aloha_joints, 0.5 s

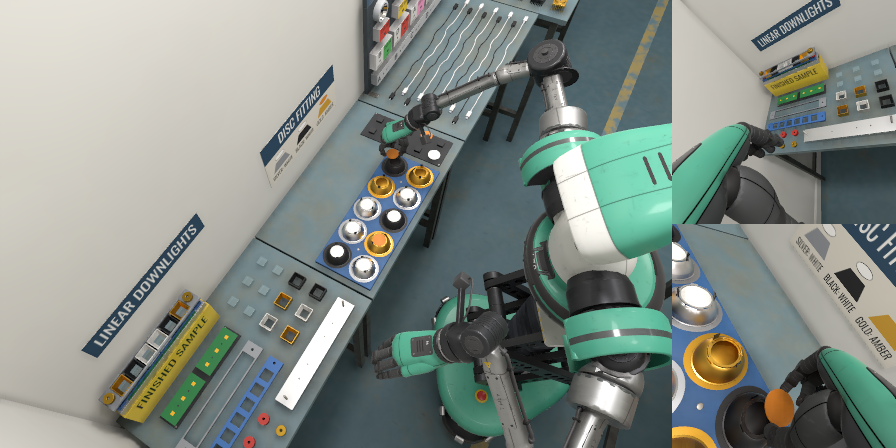R joints 52 102 -78 103 89 -23 4, 403 -522 75, 0 -1 -100, 100 0 0, 23, tips 15 20 125, 15 73 126, 6 44 71, -9 40 64, -21 39 58. L joints 77 62 -36 128 73 -106 53, 413 220 386, 0 0 -100, -100 0 0, 96, tips 15 12 123, 21 -106 124, 4 -106 125, -13 -107 122, -28 -104 102. Torso joints 289. Base. Camera 488 451 1318, 7 -49 -87, -100 -2 -7
[1.341, 1.075, -0.626, 2.240, 1.282, -1.856, 0.920, 1.00, 0.015, 0.012, 0.123, 0.021, -0.106, 0.124, 0.004, -0.106, 0.125, -0.013, -0.107, 0.122, -0.028, -0.104, 0.102, 0.915, 1.775, -1.359, 1.793, 1.546, -0.398, 0.066, 0.24, 0.015, 0.020, 0.125, 0.015, 0.073, 0.126, 0.006, 0.044, 0.071, -0.009, 0.040, 0.064, -0.021, 0.039, 0.058, 0.289, 0.000, 0.000, 0.000]

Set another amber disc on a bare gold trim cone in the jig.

[1.342, 1.075, -0.626, 2.240, 1.283, -1.857, 0.921, 1.00, 0.015, 0.012, 0.123, 0.021, -0.106, 0.124, 0.004, -0.106, 0.125, -0.013, -0.107, 0.122, -0.028, -0.104, 0.102, 0.905, 1.628, -1.293, 1.908, 1.066, -0.527, 0.575, 0.20, 0.015, 0.023, 0.124, 0.015, 0.070, 0.125, 0.006, 0.044, 0.072, -0.009, 0.040, 0.064, -0.021, 0.039, 0.058, 0.289, 0.000, 0.000, 0.000]
